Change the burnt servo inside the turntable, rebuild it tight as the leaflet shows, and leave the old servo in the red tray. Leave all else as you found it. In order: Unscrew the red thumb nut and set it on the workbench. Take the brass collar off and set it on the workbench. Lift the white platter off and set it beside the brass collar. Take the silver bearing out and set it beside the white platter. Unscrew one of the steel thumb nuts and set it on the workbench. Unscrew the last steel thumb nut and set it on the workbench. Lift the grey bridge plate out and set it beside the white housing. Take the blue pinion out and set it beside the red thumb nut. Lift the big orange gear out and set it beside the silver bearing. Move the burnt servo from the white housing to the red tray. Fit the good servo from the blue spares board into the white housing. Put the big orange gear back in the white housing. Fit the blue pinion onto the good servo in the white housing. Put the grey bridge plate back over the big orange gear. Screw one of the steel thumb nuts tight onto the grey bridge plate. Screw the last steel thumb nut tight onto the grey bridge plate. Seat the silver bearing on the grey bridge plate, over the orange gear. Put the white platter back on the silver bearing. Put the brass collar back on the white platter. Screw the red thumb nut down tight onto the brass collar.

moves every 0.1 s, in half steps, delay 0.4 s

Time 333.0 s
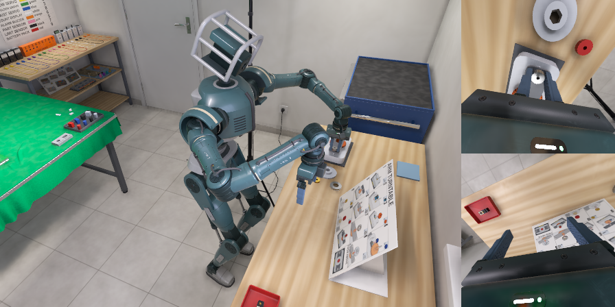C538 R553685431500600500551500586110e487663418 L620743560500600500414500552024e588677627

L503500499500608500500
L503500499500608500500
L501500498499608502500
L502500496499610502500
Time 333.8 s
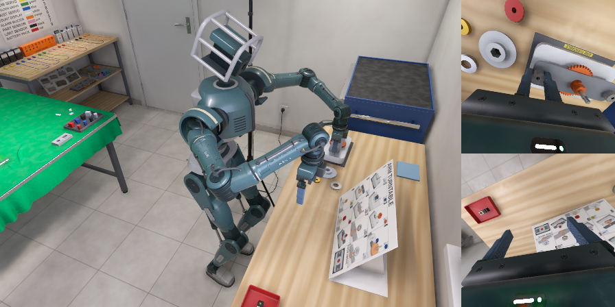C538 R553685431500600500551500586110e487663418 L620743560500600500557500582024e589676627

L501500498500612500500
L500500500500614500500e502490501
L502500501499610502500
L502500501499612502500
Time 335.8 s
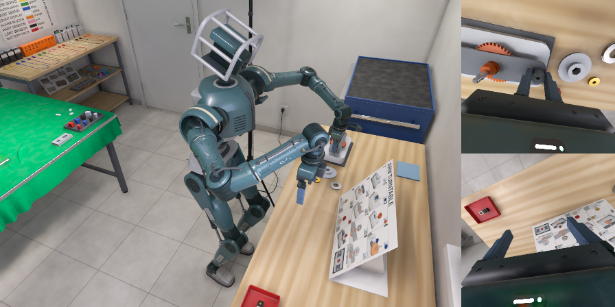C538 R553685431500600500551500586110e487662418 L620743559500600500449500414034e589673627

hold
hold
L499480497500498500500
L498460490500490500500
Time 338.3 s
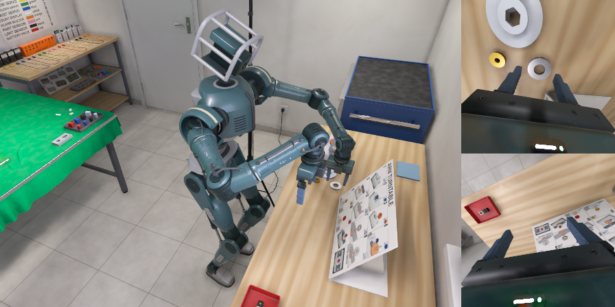C538 R553685431500600500551500586110e487663418 L611753512500600500589500454065e596684585

L503534499
L502524501
L500514500
hold
hold
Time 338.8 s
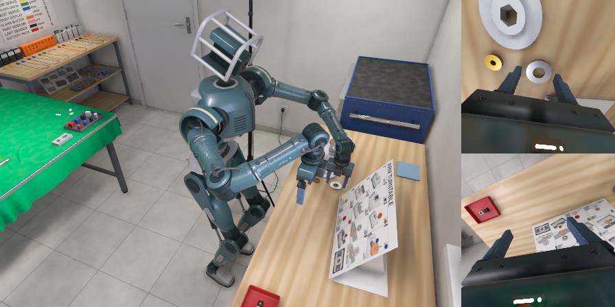C538 R553685431500600500551500586110e487663418 L612758512500600500589500454065e596686584

hold
L500500500500500500475
hold
hold
hold
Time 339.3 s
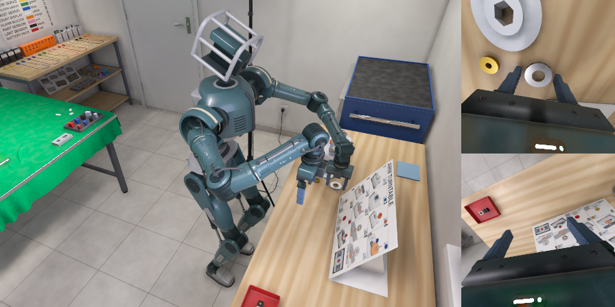C538 R553685431500600500551500586110e487663418 L612760512500600500589500453065e595687584

hold
hold
hold
hold
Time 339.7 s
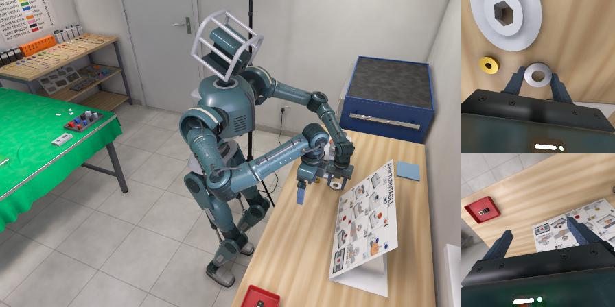C538 R553685431500600500551500586110e487663418 L612760512500600500589500454051e595687584

L499482502
L502462505
L508438524
L513424546
L520434572
L525452590e501466585
L527462600
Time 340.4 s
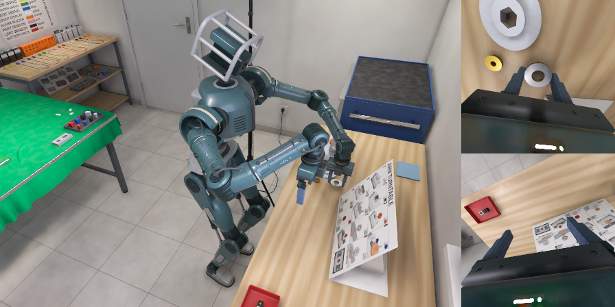C538 R553685431500600500551500586110e487663418 L613752515500600500588500453051e597684587

L525464599
L527462600
L527464600
L529464601
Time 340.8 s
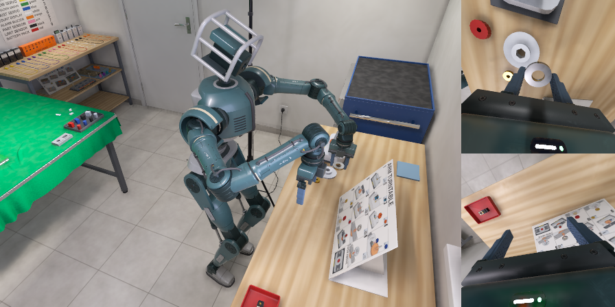C538 R553685431500600500551500586110e487663418 L618741533500600500588499453051e597677605

L527464600
L527464600
L525468595e468476556
L522480582
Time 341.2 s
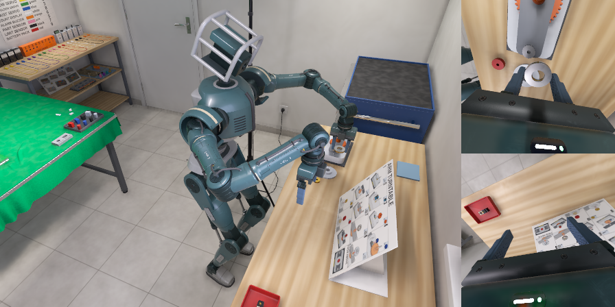C538 R553685431500600500551500586110e487663418 L623733555500600500588499453051e591672623

L518496560
L510510534
L504516511
L500512500
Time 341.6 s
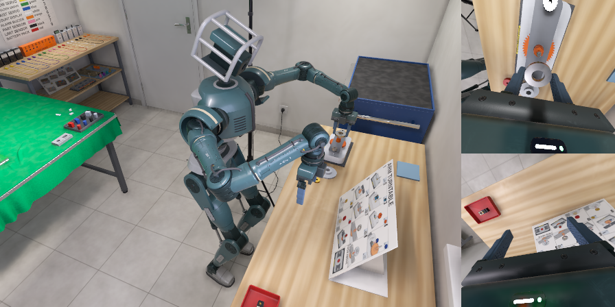C538 R553685431500600500551500586110e487663418 L628727573500600499588499453051e585669634

L499506497
hold
L500500500
hold
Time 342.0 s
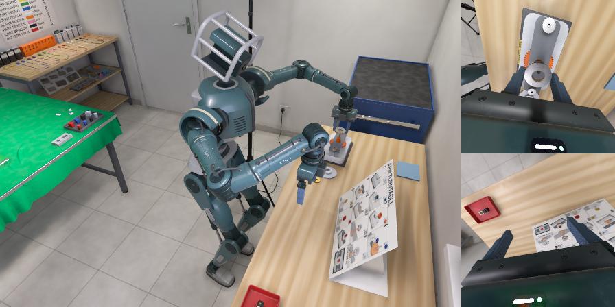C538 R553685431500600500551500586110e487663418 L630729579500600500588500453051e582669638

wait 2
L499514497
L500530496
L501542498
L500544500
L500534500
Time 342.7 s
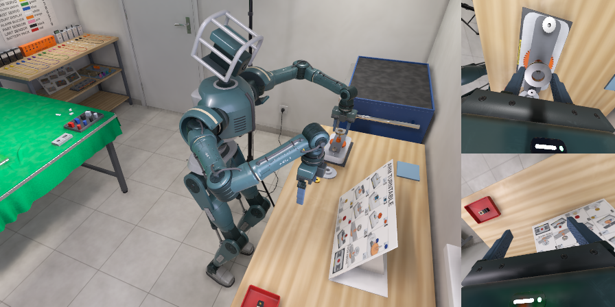C538 R553685431500600500551500586110e488663418 L630729579500600500588500453051e582669638

L500522500
L500518500
L500514500
L500512500
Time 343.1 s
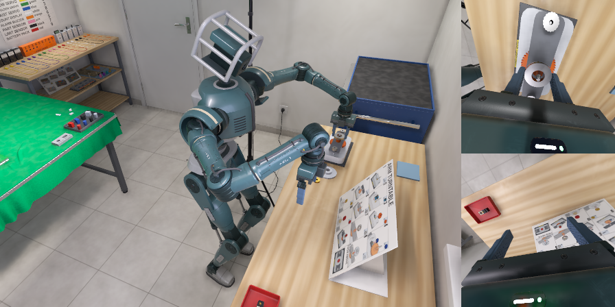C538 R553685431500600500551500586110e488663418 L630738579500600500588500453051e583671636

L500510500
L500506500
hold
hold
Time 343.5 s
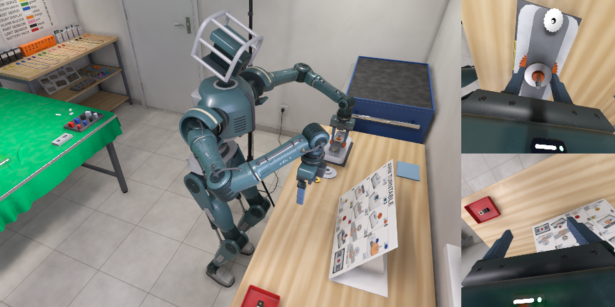C538 R553685431500600500551500586110e488663418 L630742579500600500589500453051e583672636

L500502500502500501514
L500502500502500501513
L500500500
hold
hold
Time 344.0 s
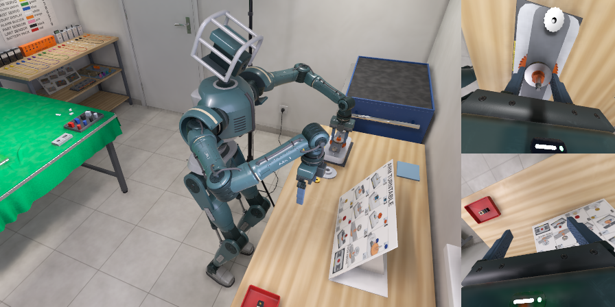C538 R553685431500600500551500586110e488663418 L630743579500600500589500453051e584673636

L500500500
hold
hold
L497484496
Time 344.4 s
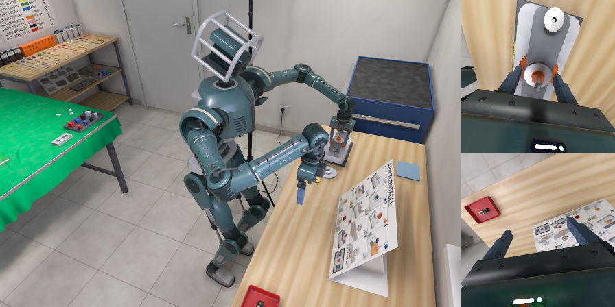C538 R553685431500600500551500586110e487663418 L630743579500600501589500453064e584673636

L493470488
L478474458
L464490432
L456502416
L453510413e526506455
L453512415497500501500
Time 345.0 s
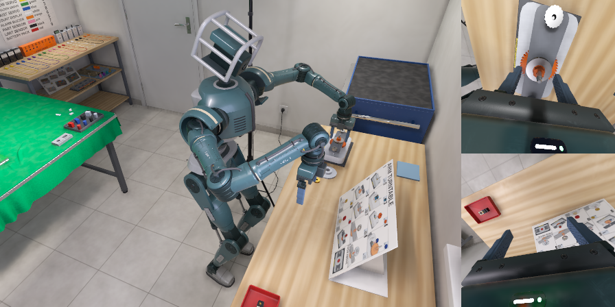C538 R553685431500600500551500586110e488663418 L628739575500600500589500454064e584672635

L452512412
L452514412500500500500
L455518418
L465532439
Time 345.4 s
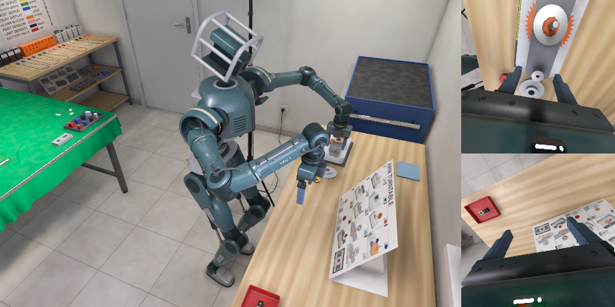C538 R553685431500600500551500586110e487663418 L618740556500600500589500453064e590674625

L478542463
L491536482
L496524494
L500512500
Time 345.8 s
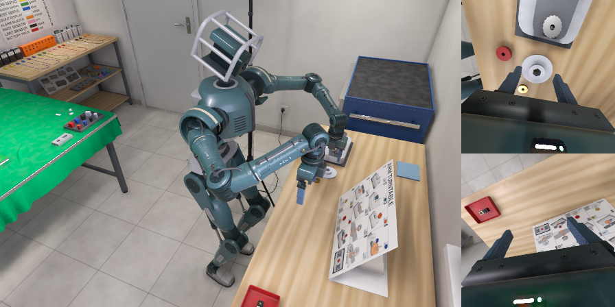C538 R553685431500600500551500586110e487663418 L609745539500600501589500454064e594678612

hold
L500502500
hold
L500500500
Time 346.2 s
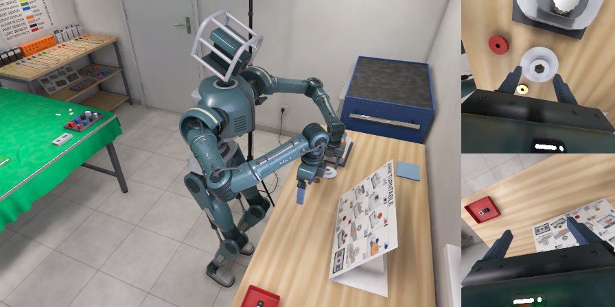C538 R553685431500600500551500586110e487663418 L607750537500600500589500454064e595681610

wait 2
L502510501500500500493
L504522500e500504496
L503530499e501504494
L501530498
L501522498
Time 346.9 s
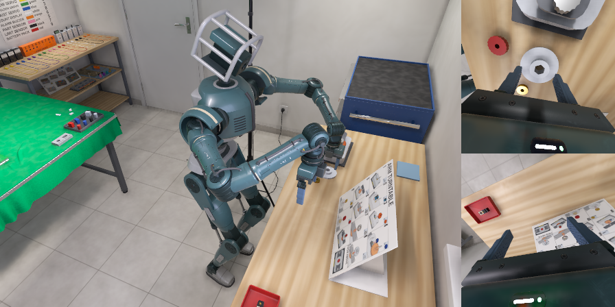C538 R553685431500600500551500586110e487663418 L608751537500600500589500454063e595682610

L500514500
hold
L500502500
hold
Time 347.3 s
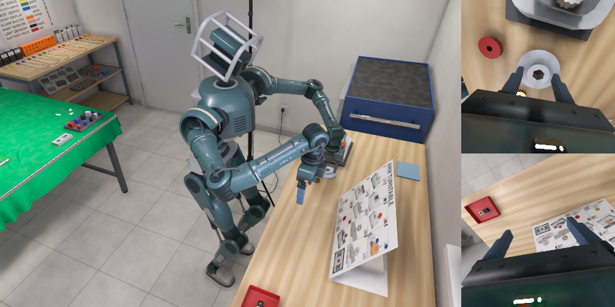C538 R553685431500600500551500586110e487663418 L608757537500600500589500454057e595683608

hold
L500500500500500500475
hold
hold
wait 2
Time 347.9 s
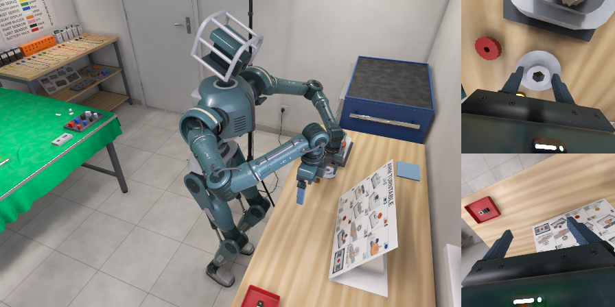C538 R553685431500600500551500586110e487663418 L608758537500600500589500454057e594684608

hold
hold
hold
L500484500
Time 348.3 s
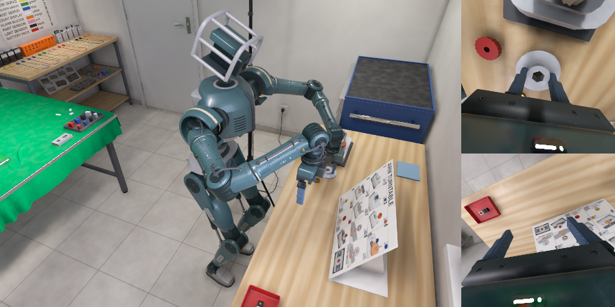C538 R553685431500600500551500586110e487663418 L608758537500600500589500454043e594684608

L500464500
L500440500
L500422500
L503414499
L503412504
L510414520
L522420542e492460539
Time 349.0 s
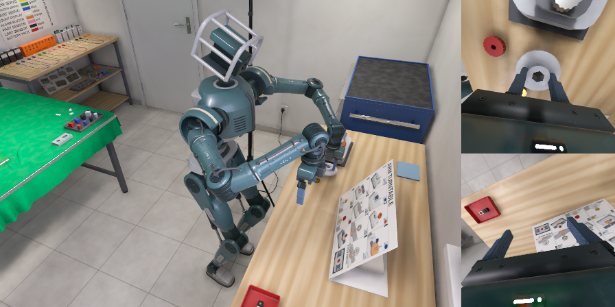C538 R553685431500600500551500586110e487663418 L608749537500600500589500454043e595679610

L537446567
L544478584
L548494592
L550498593
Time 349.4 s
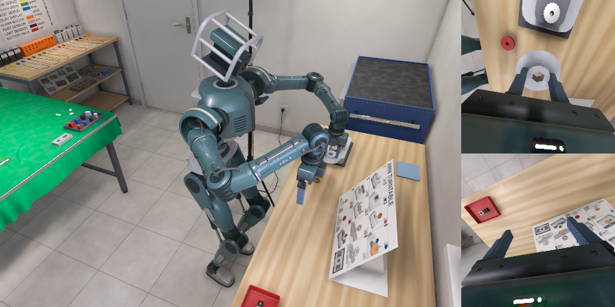C538 R553685431500600500551500586110e487663418 L610729540500600500588500453043e594671615

L550500593
L548500590
L540500577
L531502560
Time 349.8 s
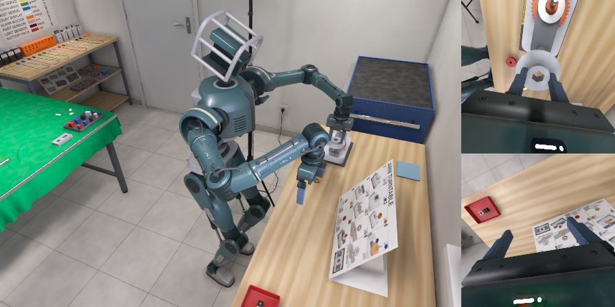C538 R553685431500600500551500586110e487663418 L619724558500600500588500453043e588669629

L518510536
L506516514
L502512501
hold
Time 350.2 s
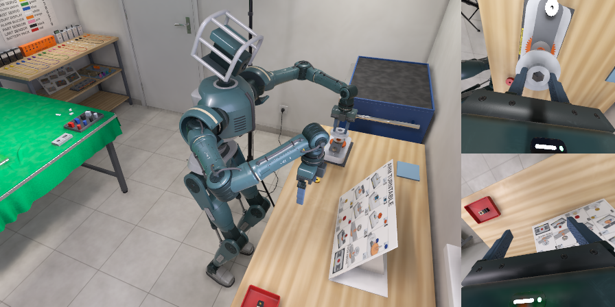C538 R553685431500600500551500586110e487663418 L629724576500600500588500453043e583669637

hold
L498500499
hold
hold
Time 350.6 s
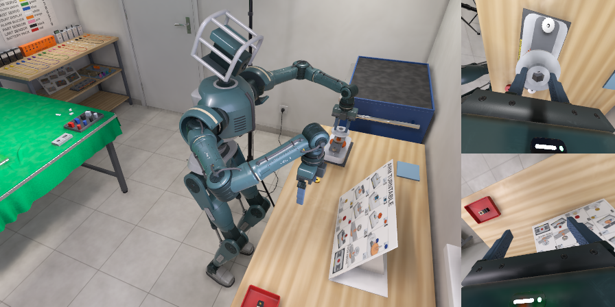C538 R553685431500600500551500586110e487663418 L631727579500600500588500453043e583669637

hold
L498512499
L498524499
L498530499e500500500
L500530500
L500524500
L499518502
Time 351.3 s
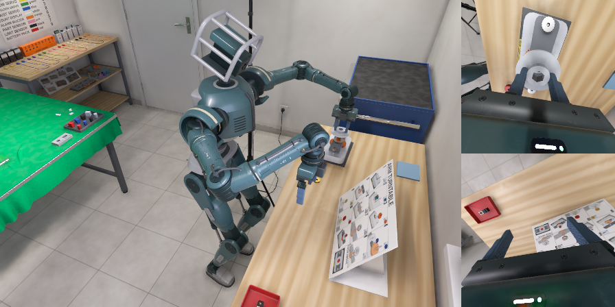C538 R553685431500600500551500586110e487663418 L630729579500600500589500453043e583670637

L500510500
L500508500
hold
hold
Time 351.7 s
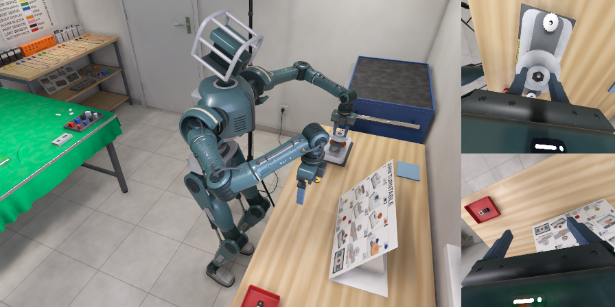C538 R553685431500600500551500586110e487663418 L630735579500600500588500453043e583670637

L500506500
L501504498
L502504501499496502500
L502504501499494502500
L499500502500504500500
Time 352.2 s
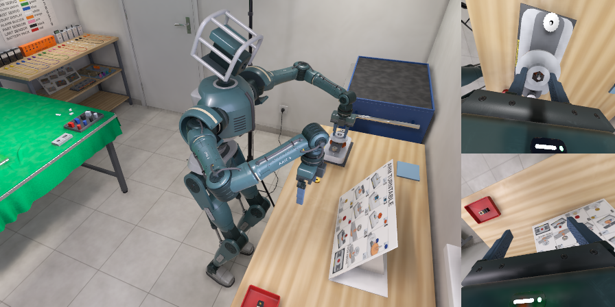C538 R553685431500600500551500586110e487663418 L630735579501600500589500454043e583670637

L497498501500514500500
L497498501500506500500
L497500501500494500500
L498500499500490500500
